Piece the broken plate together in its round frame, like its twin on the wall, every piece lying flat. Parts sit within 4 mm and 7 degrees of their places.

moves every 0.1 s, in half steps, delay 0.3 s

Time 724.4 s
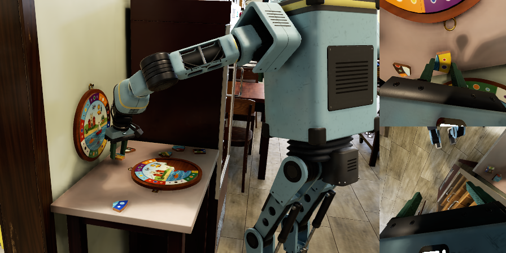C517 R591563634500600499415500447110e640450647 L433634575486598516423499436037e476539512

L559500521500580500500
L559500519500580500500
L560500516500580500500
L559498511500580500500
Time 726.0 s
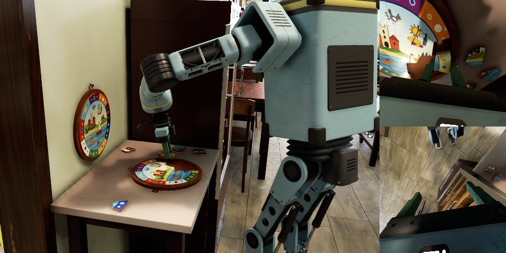C517 R591563634500600499415500447110e639450647 L482634578521598497513500599037e477540514

L549500462500580500500
L549500459500578500500e499496498
L548500458500578500500
L539504463500572500500
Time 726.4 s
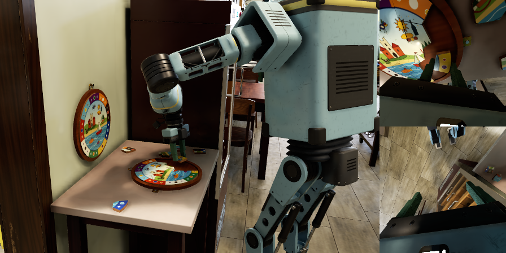C517 R591563634500600499415500447110e639450647 L495634569514598485574500567037e477540513

L530508470500562500500
L519508482500542500500
L510506490500524500500
hold
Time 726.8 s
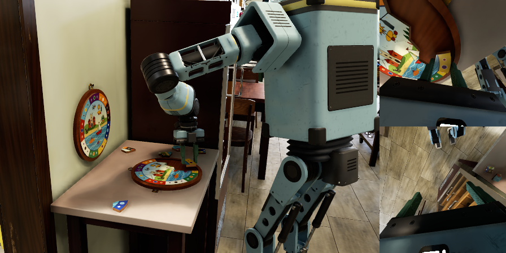C517 R591563634500600499415500447110e640450647 L503635562505598480597500524037e477540512

hold
hold
L500500500500500500500
hold
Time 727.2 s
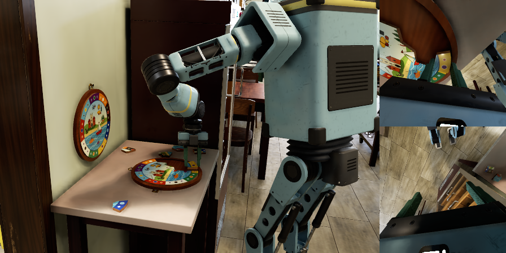C517 R591563634500600499415500447110e640450647 L505636560501598479600500508037e477541512

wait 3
L502504499
L502506499
L502506499
L500508500
L500508500
L500506500
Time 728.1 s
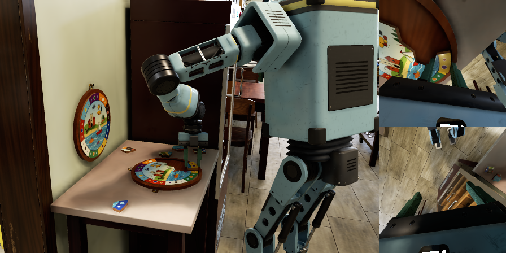C517 R591563634500600499415500447110e640450647 L505637559501598479600500508037e477542512

L500504500500502500500
hold
hold
hold
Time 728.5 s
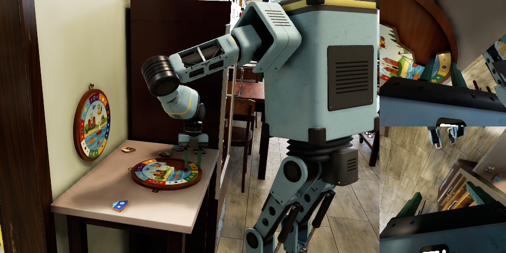C517 R591563634500600499415500447110e640450647 L505638559501598479600500508037e478542513

L500500500500500500505
hold
hold
hold
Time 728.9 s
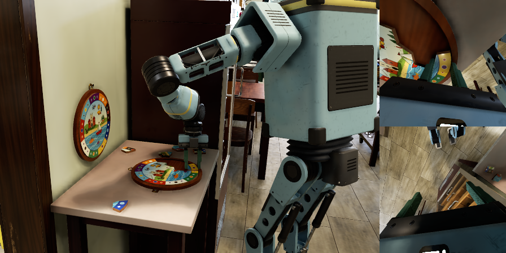C517 R591563634500600499415500447110e640450647 L505639559501598479600500507040e478542513

L500494500
L500482500
L498474507500492500520
L494474521501480502500
L490482544504462502500
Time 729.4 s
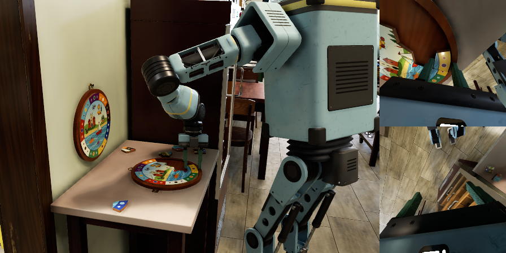C517 R591563634500600499415500447110e640450647 L505638559501598479600500507042e478542513

L484492575507438502500
L478500596510424502500
L474502604509420505500
L474500607508420506500e500526557
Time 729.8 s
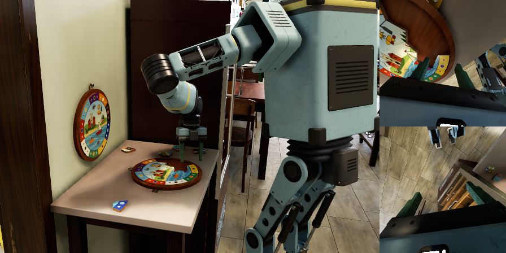C517 R591563634500600499415500447110e640450647 L503633569505598483593501537062e477542515

L471500609506420508500e504526564
L470500608506420511500e508528566
L470502608505420512500
L474508594503424510500
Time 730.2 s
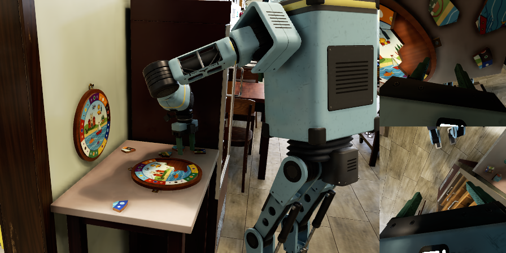C517 R591563634500600499415500447110e640450647 L498633590508599493561500579062e477546524

L478514577502430509500
L484516552501446507500
L491512530501466504500
L496506514501484504500
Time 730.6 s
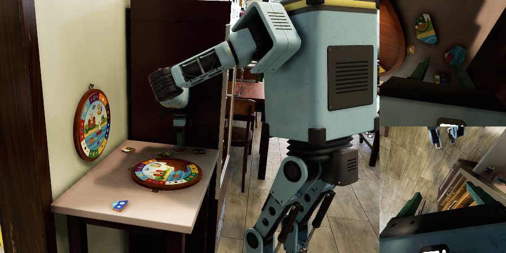C517 R591563634500600499415500447110e640450647 L492634612503600499506501600062e480553539

L498502504
L497500500500500500500
hold
L500500500
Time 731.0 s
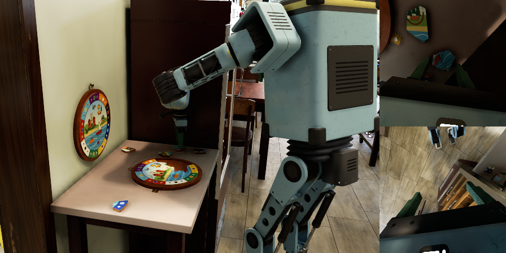C517 R591563634500600500415500447110e640450647 L490637618499600500483500599062e483557546

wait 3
L500512500
L503522500
L503520500
L500512500
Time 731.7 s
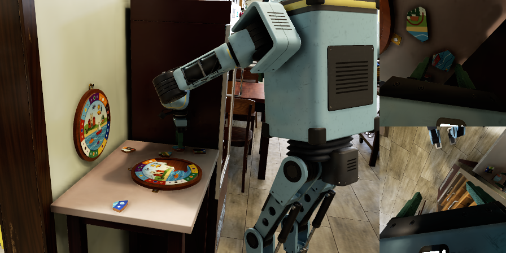C517 R591563634500600499415500447110e640450647 L490637618500600500484500599062e483557546

L500508500
L500504500500502500486
L500502500
hold
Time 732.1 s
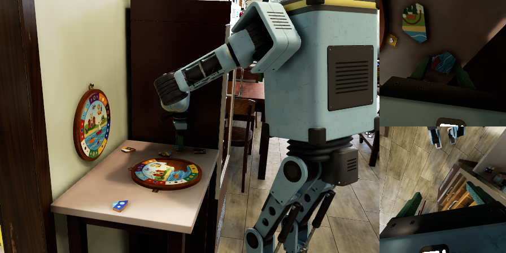C517 R591563634500600499415500447110e640450647 L490641618500600500484500599062e484559547

hold
hold
hold
L500498500
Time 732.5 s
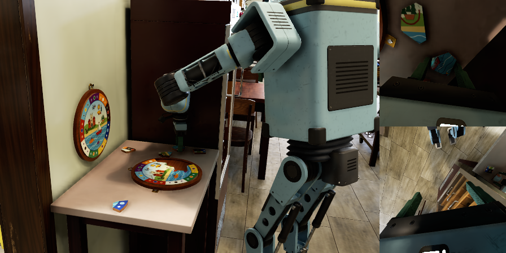C517 R591563634500600499415500447110e640450647 L490641618500600500485500599052e484559547

L500488500
L500476497
L501470486500510500500
L501470470500526500500
L503478443500548500500
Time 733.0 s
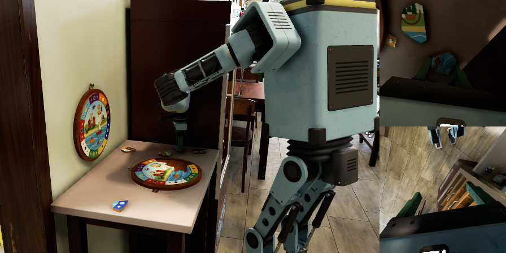C517 R591563634500600499415500447110e640450647 L490639618500600500484500599052e483558546

L505490415500566500500
L507500398499574498500
L507502396499574498500
L508500393500576500500
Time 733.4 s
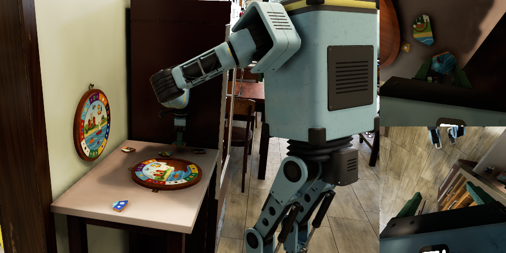C517 R591563634500600499415500447110e640450647 L491634611499600500505500600052e480554539

L508500390500576500500
L506500391500576500500
L507502398499574498500
L506504412499568498500
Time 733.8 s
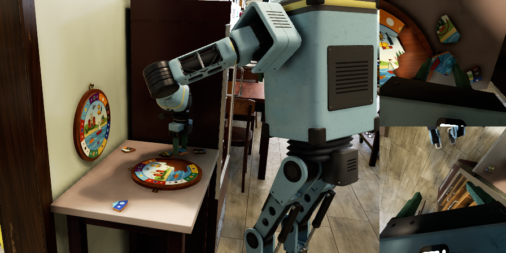C517 R591563634500600499415500447110e640450647 L492634585499600500564500577052e477543516

L504508432500560500500
L503508459500540500500
L502506477498522501500
L501504492498508501500
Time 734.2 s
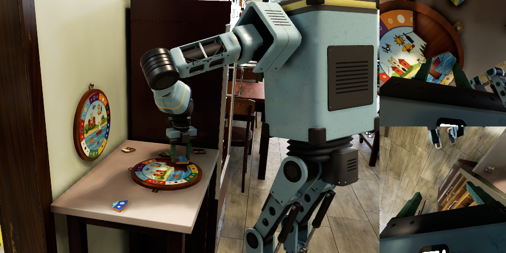C517 R591563634500600499415500447110e640450647 L493634564500600500594500533052e478534503

L500502497500502500500
hold
hold
hold
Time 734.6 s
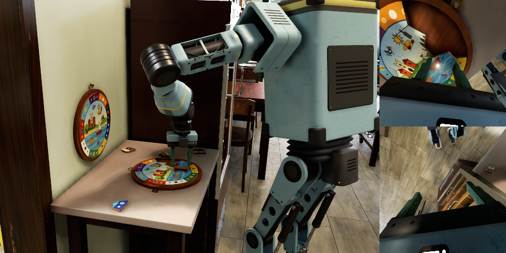C517 R591563634500600499415500447110e640450647 L494636560499600500598501518052e478533502

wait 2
L498500501502500506500
L497498500505500519500
L500496500507502521500
L501496502506502511500
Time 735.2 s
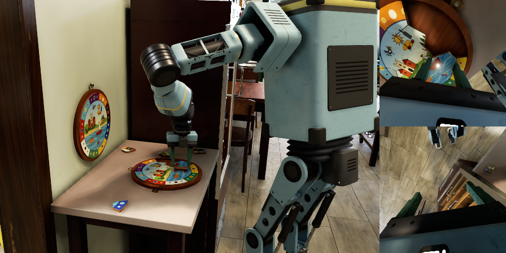C517 R591563634500600499415500447110e640450647 L494636560499600500598501518052e478533502

L500502500
L500506500
L498506501
L500506500
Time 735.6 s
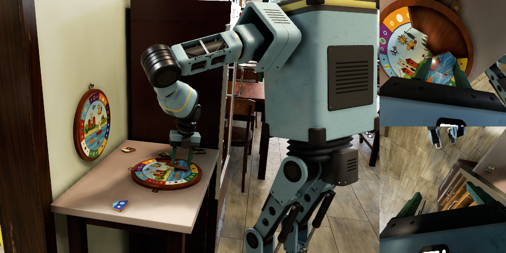C517 R591563634500600499415500447110e640450647 L494635560488599504598511517052e479533501

hold
L502502499
L503500500
L504500499
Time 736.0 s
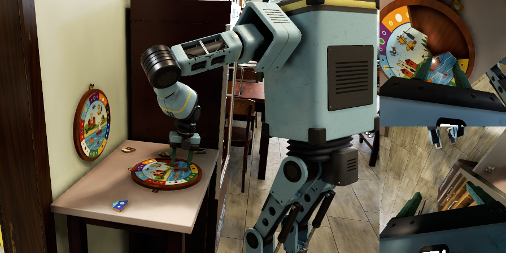C517 R591563634500600499415500447110e640450647 L494637560488599504598511517052e479534502

hold
hold
hold
hold
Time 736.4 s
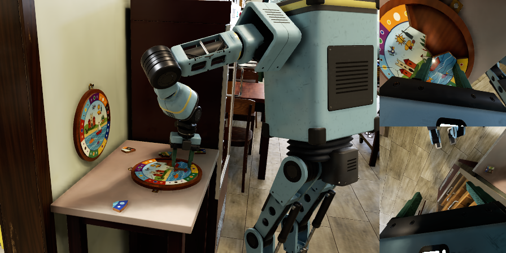C517 R591563634500600499415500447110e640450647 L494637560488599504598511517052e479534501

L500500500497500497500
L498502501495500491500
L498502501494500487500
L497504500496500485500
L500504500497500490500
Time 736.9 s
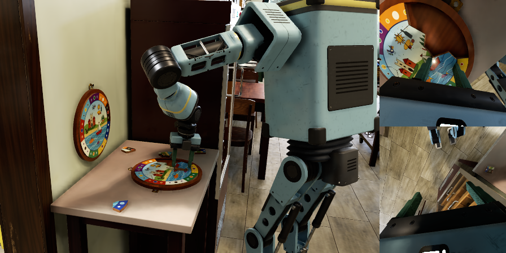C517 R591563634500600499415500447110e640450647 L494637560492600502598508517052e479534502

L500502500
L500502500499500498500
L500502500
hold
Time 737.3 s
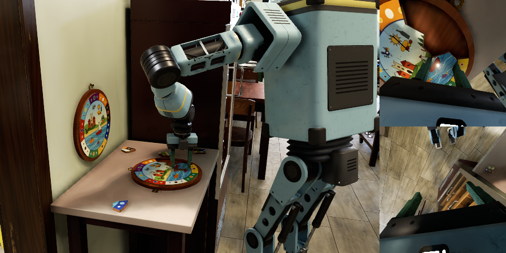C517 R591563634500600499415500447110e640450647 L494638560499600500599501517052e478534503

hold
L500500500500500500510
L500500500500500500505
hold
hold
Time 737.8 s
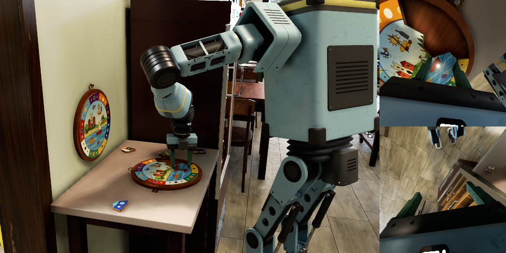C517 R591563634500600499415500447110e640450647 L494638560500600499598501517052e478534503

L500498500
L500490500
L498478501500498500510
L496476511500494500500
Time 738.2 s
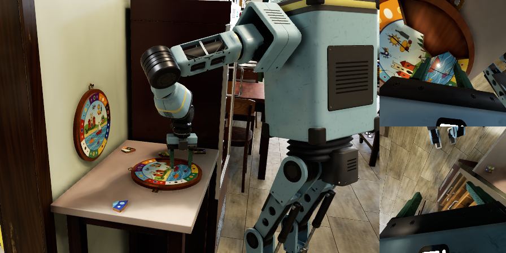C517 R591563634500600499415500447110e640450647 L494638560500600499598501517057e478534503

L489482525500486500500
L478490549500474500500e491512530
L466496572500466500500e488522549
L463500587500462500500
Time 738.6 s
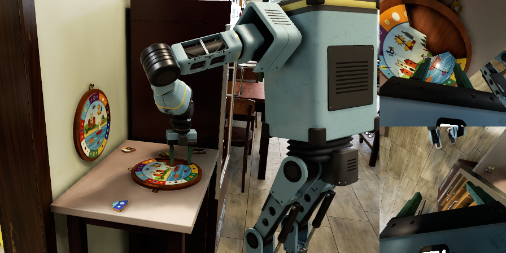C517 R591563634500600500415500447110e640450647 L493634562500600499598501521057e478533502

L463500590500460500500
L460500593500460500500
L460504587500460500500
L467512574501464502500
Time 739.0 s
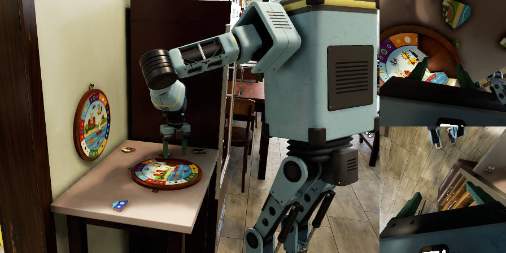C517 R591563634500600499415500447110e640450647 L485633580500600499587500549067e476539515

L476516556501470502500
L485512536500478500500
L491508518500488500500
L495504507
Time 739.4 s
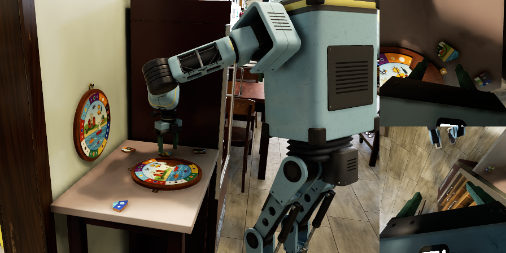C517 R591563634500600499415500447110e640450647 L478635597500600500570500571067e477546528

hold
hold
hold
hold
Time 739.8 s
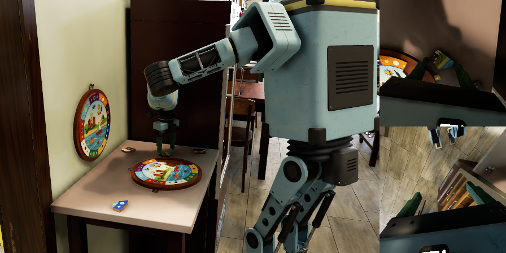C517 R591563634500600500415500447110e640450647 L477636599500600499566500575067e477547531

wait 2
L502512499
L502524499
L502522499
L500512500
L500508503
